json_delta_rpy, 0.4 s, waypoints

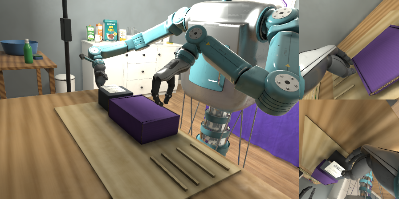R 463 -324 83, 0 100 0, 0 0 -100, 30, tips 15 24 124, 24 69 125, 6 69 125. L 457 113 143, 0 0 -100, -100 -2 0, 12, tips 15 -33 125, 21 -60 125, 4 -60 125. Base. Camera 879 631 383, -55 -77 -34, -83 56 8

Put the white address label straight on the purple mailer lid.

{"right": {"position": {"x": 4.6, "y": 20.7, "z": -0.1}, "rotation": {"roll": 0.0, "pitch": -0.1, "yaw": 0.1}, "grip": 0.17, "thumb": {"thumb_x": 0.1, "thumb_y": 5.9, "thumb_z": 0.0}, "index": {"index_x": 0.0, "index_y": -8.4, "index_z": 0.0}, "middle": {"middle_x": 0.0, "middle_y": -8.4, "middle_z": 0.0}}, "left": {"position": {"x": 0.0, "y": 0.0, "z": -0.1}, "thumb": {"thumb_x": -0.1, "thumb_y": -0.4, "thumb_z": -0.5}, "index": {"index_x": 0.0, "index_y": -0.2, "index_z": 0.1}, "middle": {"middle_x": 0.0, "middle_y": 0.2, "middle_z": -0.5}}}
